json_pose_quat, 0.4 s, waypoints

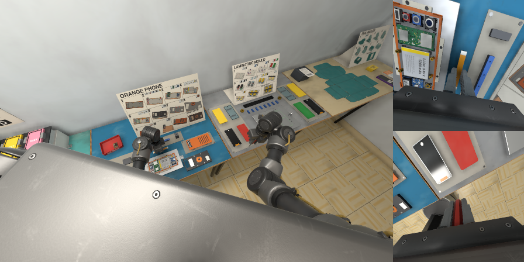R 532 -211 141, 0 0 -100, 36 -93 0, 16. L 389 335 26, 0 0 -100, 79 61 0, 11. Base. Camera 116 18 841, 50 13 -86, 26 -97 0
{"right": {"position": [0.532, -0.211, 0.141], "rotation": [0.000, 0.983, 0.183, 0.001], "gripper": 0.016}, "left": {"position": [0.389, 0.335, 0.026], "rotation": [0.002, 0.442, 0.897, 0.000], "gripper": 0.011}, "base": [0.000, 0.000, 0.000]}

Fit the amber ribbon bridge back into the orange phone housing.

{"right": {"gripper": 0.000}, "left": {"position": [0.358, 0.311, 0.045], "rotation": [0.001, 0.442, 0.897, 0.000], "gripper": 0.009}}
